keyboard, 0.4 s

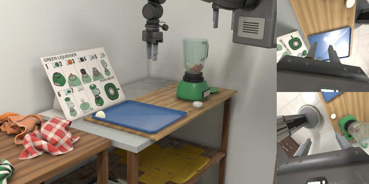R 371 129 1558, 0 100 0, -64 0 76, 82. L 66 281 1636, 0 100 0, 49 0 -87, 38. Camera 534, 0 26 96, 100 -1 0

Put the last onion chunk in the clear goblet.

L> a65 f53 s47 e6
